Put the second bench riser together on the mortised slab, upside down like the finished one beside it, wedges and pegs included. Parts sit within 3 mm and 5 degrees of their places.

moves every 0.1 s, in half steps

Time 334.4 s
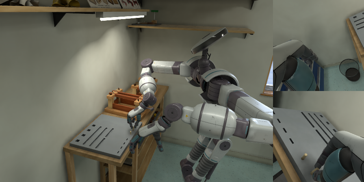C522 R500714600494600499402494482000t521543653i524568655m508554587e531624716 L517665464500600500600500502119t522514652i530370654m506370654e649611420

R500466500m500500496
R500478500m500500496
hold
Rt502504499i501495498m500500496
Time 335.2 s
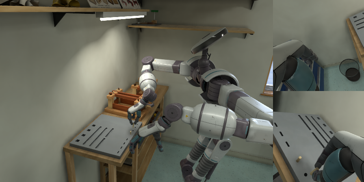C522 R500707603494600499402494482000t522543653i525569655m508555583e532619718 L517665464500600500600500502119t522514652i530370654m506370654e650611420

R501420580e570442582
R501414581e579440582
R501418581500498500500i501495499e586450578
R498418579t500505499i501494498e593456573
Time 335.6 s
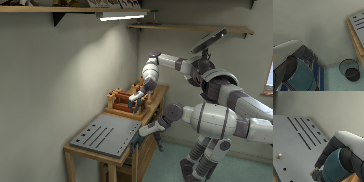C522 R500689621494600499402494481000t522543653i524569655m508554584e548608735 L518665464500600500600500502119t522514652i530370654m506370654e650612420

R498418579i501493498m500500499e597462569
R500420582t501506498m500501498e603468566
R501434590t501507498m500501497e607484562
R500442598m500501497e616496562
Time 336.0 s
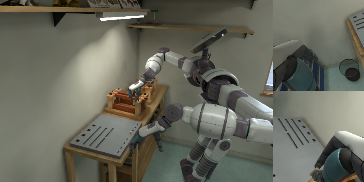C522 R500675636494600499402494481000t521543653i524569655m508555582e569602749 L518665464500600500600500502119t522514652i530370654m506370654e650611420

R499458605500498500500i501493498e622508555
R502474610m500500498e625520548
R502488615499498498500e623530539
R504498614e620534533
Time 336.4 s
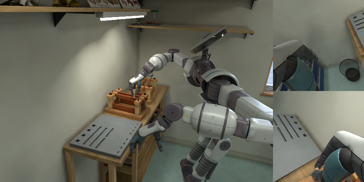C522 R500669661495600498402494480000t521543653i524569655m508556579e595606759 L518665464500600500600500502119t522514652i530370654m506370654e650612420

R504502615
R506502615500500500500
R509500616
R513500614500498500500
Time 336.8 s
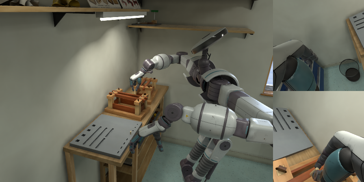C522 R502669685495600498402494479000t521543653i524569655m508556579e618613763 L518665464500600500600500502119t522514652i530370654m506370654e650612420

R514500613e592532498
R514500613
R517502614500500500500
R517502614
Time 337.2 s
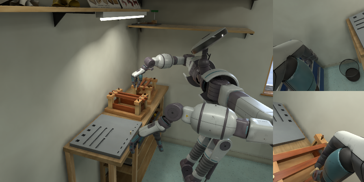C522 R505669708495600497403494478000t521543653i524569655m508556579e635618763 L518665464500600500600500502119t522514652i530370654m506370654e650612420

R519506613500500500500e561524493
R518504611e553526490
R521508612e544520490
R521512612500498500500e540512492
